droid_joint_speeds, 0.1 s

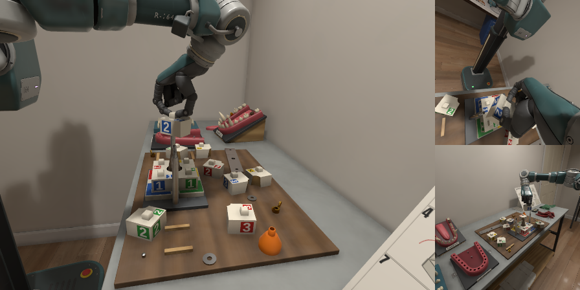R joints 109 62 -105 82 134 -104 -106, 463 -300 1036, 1 1 -100, -66 75 0, 4, tips 18 33 106, 19 59 108, 7 45 63, -10 43 56, -22 42 51. Torso joints 662. Camera 378 -785 1151, 34 88 -34, 94 -35 5

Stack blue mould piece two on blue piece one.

[-0.03, -0.14, 0.04, 0.34, -0.23, -0.45, -0.86, 1.00, 0.000, 0.000, 0.000, 0.000, 0.000, 0.000, 0.000, 0.000, 0.000, 0.000, 0.000, 0.000, 0.000, 0.000, 0.000, -0.004]
